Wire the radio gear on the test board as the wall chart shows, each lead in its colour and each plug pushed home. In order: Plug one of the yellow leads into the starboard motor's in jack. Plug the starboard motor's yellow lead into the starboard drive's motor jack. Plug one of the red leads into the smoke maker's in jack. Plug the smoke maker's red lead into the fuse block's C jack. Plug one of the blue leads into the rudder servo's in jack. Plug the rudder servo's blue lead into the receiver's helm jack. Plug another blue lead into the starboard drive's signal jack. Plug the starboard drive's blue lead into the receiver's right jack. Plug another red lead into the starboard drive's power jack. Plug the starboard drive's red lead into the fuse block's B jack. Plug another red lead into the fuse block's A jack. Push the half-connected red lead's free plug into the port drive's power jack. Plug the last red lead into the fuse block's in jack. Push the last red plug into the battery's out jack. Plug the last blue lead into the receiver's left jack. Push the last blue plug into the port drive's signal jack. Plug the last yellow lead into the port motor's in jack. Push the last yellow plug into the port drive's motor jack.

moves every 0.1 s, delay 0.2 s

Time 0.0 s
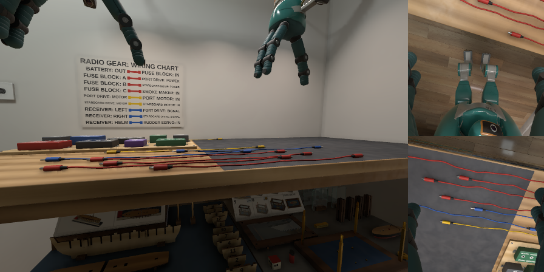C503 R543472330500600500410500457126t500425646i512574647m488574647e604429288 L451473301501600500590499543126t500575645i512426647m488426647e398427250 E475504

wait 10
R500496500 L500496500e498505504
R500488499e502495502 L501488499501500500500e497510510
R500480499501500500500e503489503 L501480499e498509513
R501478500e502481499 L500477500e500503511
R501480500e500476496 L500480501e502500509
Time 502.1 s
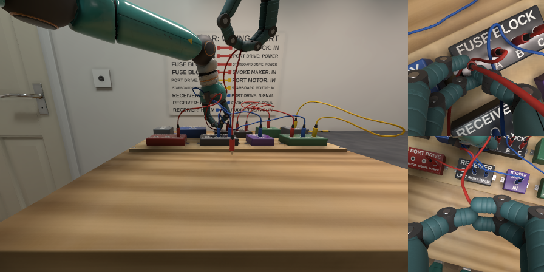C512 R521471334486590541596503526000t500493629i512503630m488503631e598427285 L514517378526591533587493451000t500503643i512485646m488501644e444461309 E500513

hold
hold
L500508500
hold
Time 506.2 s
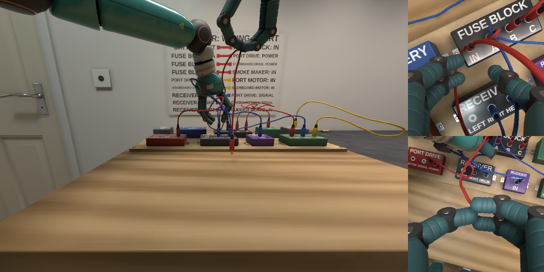C512 R521471334486590541596503526000t500493629i512503630m488503631e598427285 L511511372526591533587493451026t500522645i512479647m488480646e436456308 E500513

L499500499
hold
Lt500499500
hold
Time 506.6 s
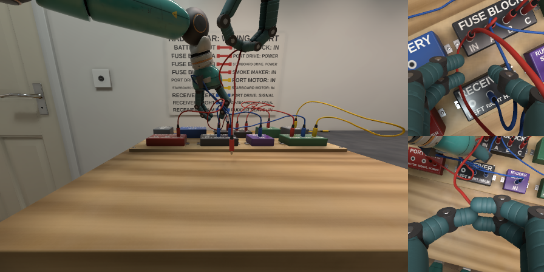C512 R521471334486590541596503526000t500493629i512503630m488503631e598427285 L509508369526591532587493451026t500523646i512479647m488480646e433454308 E500513

L500500501501503502500t500507500i500493500m500492500
L499500502503509506500t500509500
L499500503505514508500t500509500m500494500
L499500503505515508500t500506500
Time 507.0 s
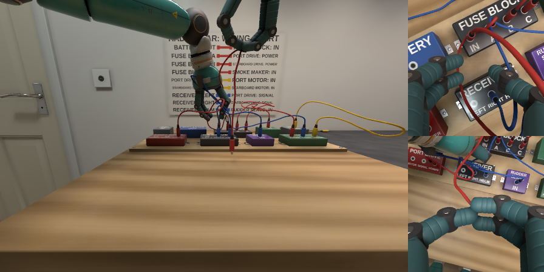C512 R521471334486590541596503526000t500493629i512503630m488503631e598427285 L509508369525591532585496447032t500525646i512476647m488476647e433454308 E500513

L499500503505515508500t500504499
L499500503505515508500t500502499
L498500503505516508500
L498500503505515508500t500499500
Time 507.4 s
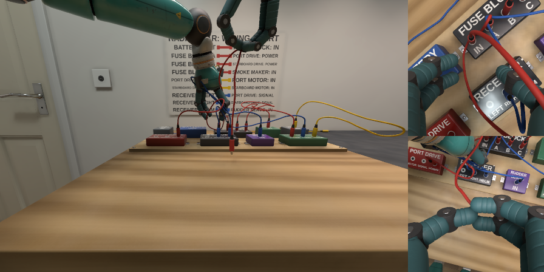C512 R521471334486590541596503526000t500493629i512503630m488503631e598427285 L508508371521592534573508432043t500532646i512472647m488472647e435454308 E500513

L498501503505515508500e502495499
L498501503505515508500t500498501
L498500503505515508500
L499500503505515508500t500498500
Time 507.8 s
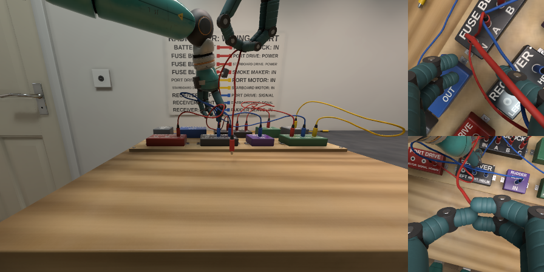C512 R521471334486590541596503526000t500493629i512503630m488503631e598427285 L507508372518591537550524417042t500531645i512472647m488472647e436452308 E500513

L499500503505515508500
L499501504505515508500
L499503504505513507500
L499505504504510505500
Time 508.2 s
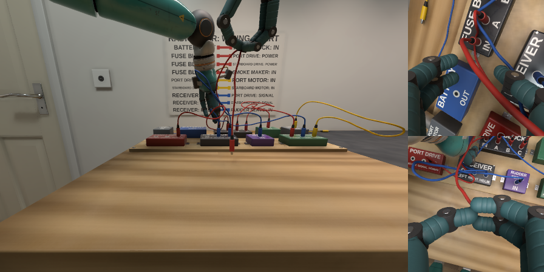C512 R521472334486590541596503526000t500493629i512503630m488503631e598427285 L507509374515590540526535410040t500529645i512472647m488472647e437452308 E500513

L498509505502506503500
L499512506
L499513506
L499513506
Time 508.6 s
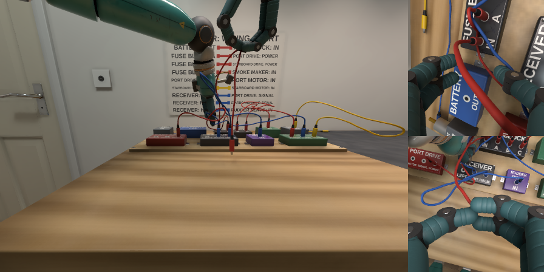C512 R521472334486590541596503526000t500493629i512503630m488503631e598427285 L506511376515590542512541409040t500529645i512472647m488472647e437453308 E500513

L499512506t500500501
L500510506
L500507507
L500504508
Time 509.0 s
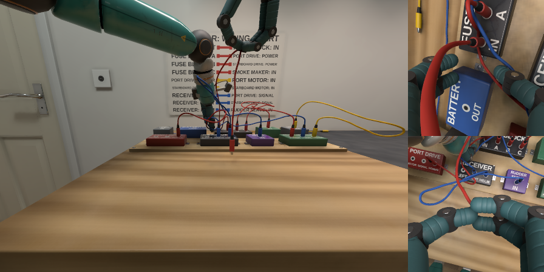C512 R521472334486590541596503526000t500493629i512503630m488503631e598427285 L506516378515590542512540409040t500529645i512472647m488472647e439456309 E500513

L500502508
L500501509
L500500510t500499499
L500499510
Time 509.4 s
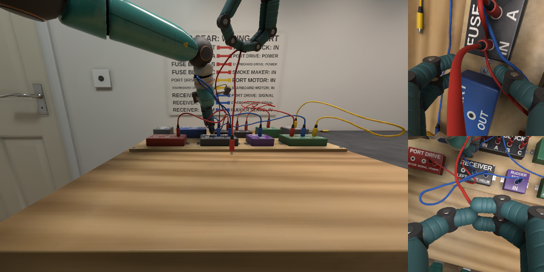C512 R521471334486590541596503526000t500493629i512503630m488503631e598427285 L506519382515590542512540409040t500529646i512472647m488472647e441459309 E500513

L500500510
L500500510
L500500509t500501500
L500500509
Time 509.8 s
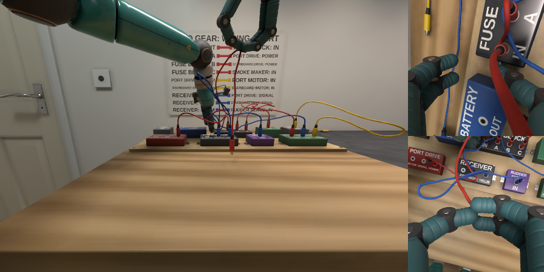C512 R521471334486590541596503526000t500493629i512503630m488503631e598427285 L506519386515590542512540409039t500528645i512472647m488472647e445460309 E500513

L500498508
L500496507
L501493505
L500491503
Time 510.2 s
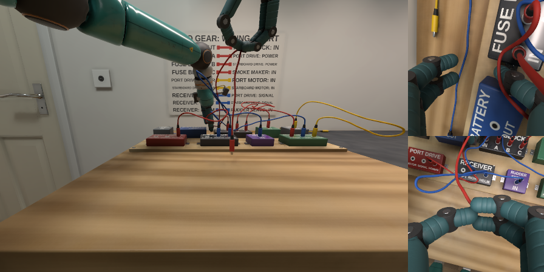C512 R521472334486590541596503526000t500493629i512503630m488503631e598427285 L506518390515590542512540409040t500529645i512472647m488472647e449461309 E500513

L500492502
hold
hold
hold
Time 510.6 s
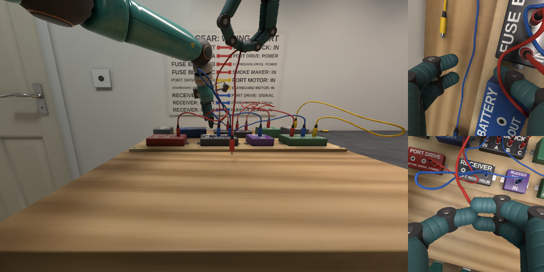C512 R521471334486590541596503526000t500493629i512503630m488503631e598427285 L506515391515590542512541409040t500529645i512472647m488472647e451460309 E500513

hold
hold
L500500493
L500500485
L500499483
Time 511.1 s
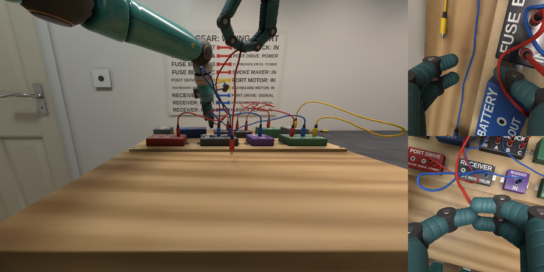C512 R521472334486590541596503526000t500493629i512503630m488503631e598427285 L506515391515590542512541409040t500529645i512472647m488472647e451460309 E500513

L501499483
L501499484
L501499484499499500500
L501497486498496498500
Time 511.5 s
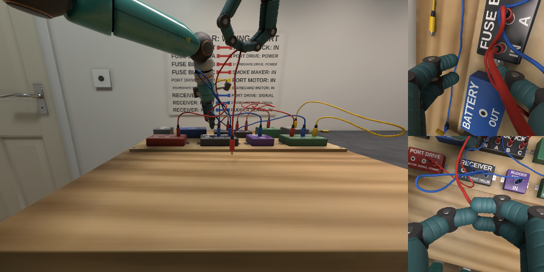C512 R521471334486590541596503526000t500493629i512503630m488503631e598427285 L506515384515589542512541410040t500529645i512472647m488472647e444458309 E500513

L502495488497492496500
L502493489496488494500
L503492490495486492500
L503492492495486492500
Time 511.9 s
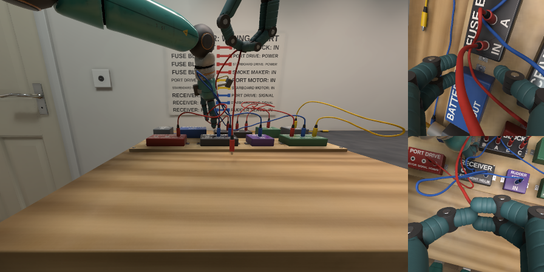C512 R521472334486590541596503526000t500493629i512503630m488503631e598427285 L507513378515590541522537410040t500529645i512472647m488472647e440455309 E500513

L502494493495486492500t500496500i500505500m500504500
L501496494495485492500t500495500i500506500m500505500
L501498495495485492500m500505500
L501498496495486492500t500498500i500501500m500501500
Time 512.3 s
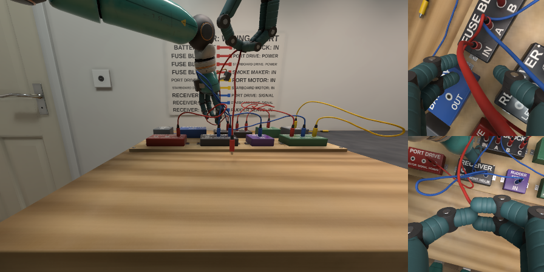C512 R521472334486590541596503526000t500493629i512503630m488503631e598427285 L508510374517591538546527415036t500528645i512474647m488474647e438454308 E500513

L501498495495486492500t500495499i500505499m500504499
L501498495495485492500t500498500i500502500m500502500
L501498495495485492500t500496499i500504499m500504499
L501498495495486492500t500501500i500501500m500499500
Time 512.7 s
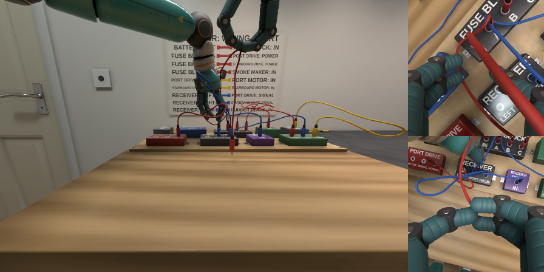C512 R521472334486590541596503526000t500493629i512503630m488503631e598427285 L508509372520591535566514426027t500522645i512479647m488478646e436454308 E500513

L501498495495486492500t500501501i500499500m500500501
L501499496495486492500m500499501e496496499
L500499496495486493500e497495499
L500499497497491496500e498500500
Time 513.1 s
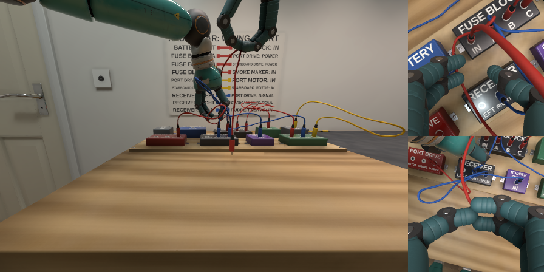C512 R521471334486590541596503526000t500493629i512503630m488503631e598427285 L509508370523591534580502440025t500522645i512480646m488479646e434454308 E500513

hold
hold
hold
hold
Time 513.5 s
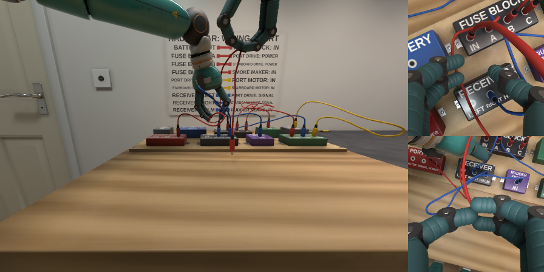C512 R521471334486590541596503526000t500493629i512503630m488503631e598427285 L509508369525591533587493451026t500522646i512479646m488479647e433453308 E500513

hold
hold
hold
hold
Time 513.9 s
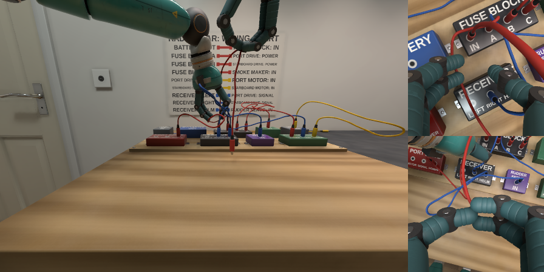C512 R521471334486590541596503526000t500493629i512503630m488503631e598427285 L509508369525591533587494451026t500522646i512479646m488479647e433453308 E500513

hold
hold
L504503508t500497499i500501500m500502499
L507506516499501500500t500491497i500506498m500507498
L508508517499501501500t500497499i500501499m500502499
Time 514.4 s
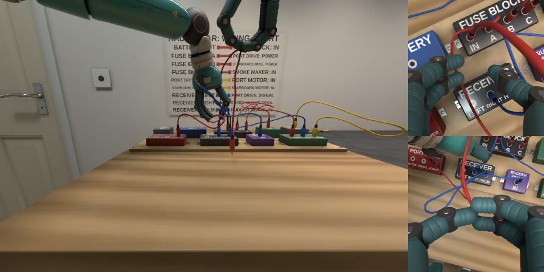C512 R521471334486590541596503526000t500493629i512503630m488503631e598427285 L509508369525591533587494451026t500522646i512479646m488479647e433453308 E500513

L507507515t500492497i500506498m500507498
L506505512t500501501i500501501m500500501
L504504509t500498500i500502500m500502500
L502502505t500504502i500499501m500499501
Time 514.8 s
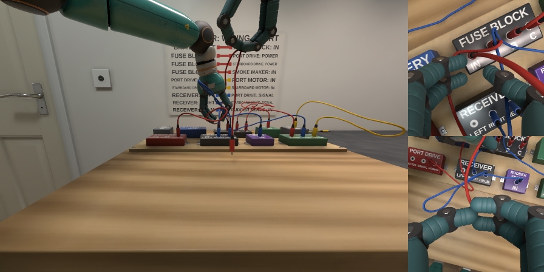C512 R521471334486590541596503526000t500493629i512503630m488503631e598427285 L512511376524592531587494450014t500515643i512483645m488484645e441457309 E500513

Lt500498500i500501500m500502500
Lt500503501i500498501m500498501
L500500500t500502501i500500501m500499501
hold
hold
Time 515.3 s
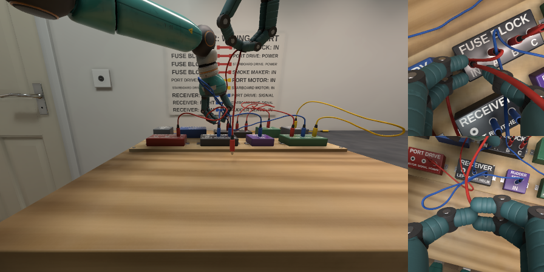C512 R521471334486590541596503526000t500493629i512503630m488503631e598427285 L513512378524592532587494450015t500516644i512484646m488484646e445458309 E500513

L500504501
L500508502501500500500
L500510502
L500508501
L500505500
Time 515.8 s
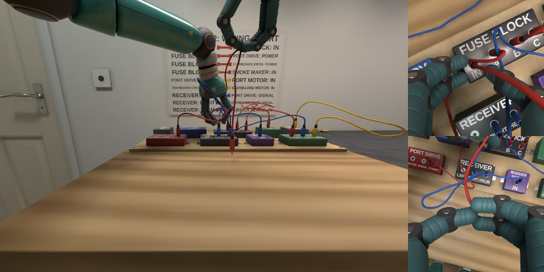C512 R521471334486590541596503526000t500493629i512503630m488503631e598427285 L513514379524591532587494450018t500518645i512483647m488483647e445459309 E500513

hold
hold
Lt500496500i500504500m500505500
Lt500495500i500505500
Lt500495500i500505500m500506500
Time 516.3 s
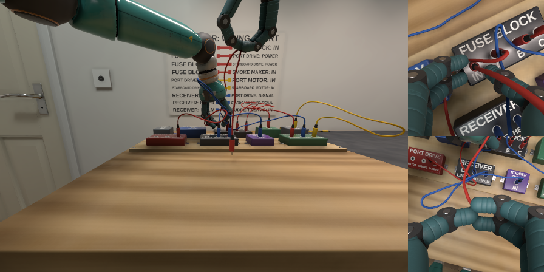C512 R521471334486590541596503526000t500493629i512503630m488503631e598427285 L513516379524591533587495450018t500518645i512483647m488483647e445460309 E500513

Lt500495500i500505500m500506500
Lt500495500i500501500m500506500
Lt500495500m500506500
Lt500500499m500506499
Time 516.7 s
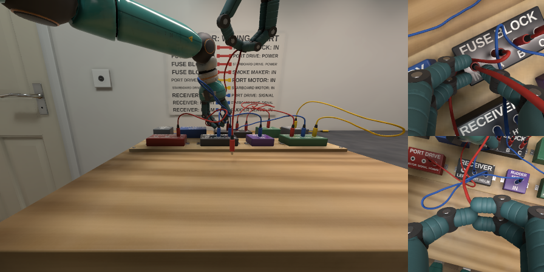C512 R521471334486590541596503526000t500493629i512503630m488503631e598427285 L513516379524591533587495450007t500513645i512487647m488489647e445460309 E500513

Lt500501500m500506500
Lm500506500
Lt500495499i500505498m500502499
Lt500491497i500507497m500503497
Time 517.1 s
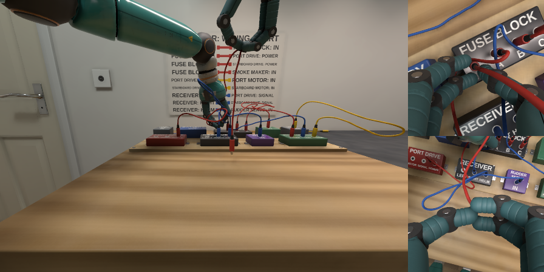C512 R521471334486590541596503526000t500493629i512503630m488503631e598427285 L513516379524591533587494450002t500511645i512487647m488496647e444460309 E500513

Lt500493498i500506498m500501498
hold
hold
Lt500491496i500509497m500504498
Lt500487493i500513495m500508496
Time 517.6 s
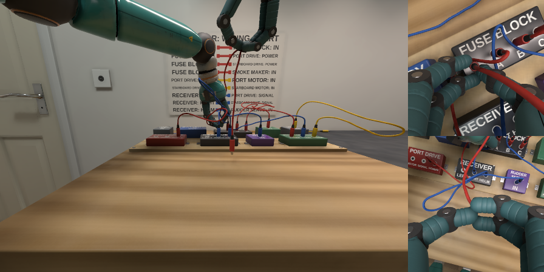C512 R521471334486590541596503526000t500493629i512503630m488503631e598427285 L513516379524591533587494450000t500509645i512487647m488498645e445460309 E500513

Lt500486493i500514495
L501501500t500486493i500514494m500508496
L501502500t500486493
L501504500t500485493i500515494m500508496
